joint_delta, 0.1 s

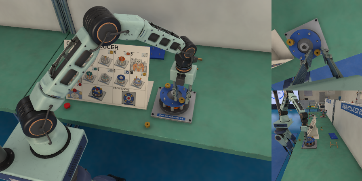R joints 45 45 -4 85 4 50 -43, 408 -426 103, 0 0 -100, -14 -99 0, 36. Torso joints 376. Base. Camera -388 -499 1024, 64 23 -74, 25 -96 -8

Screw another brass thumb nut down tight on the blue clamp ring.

R549498572503435497249500 B500500500
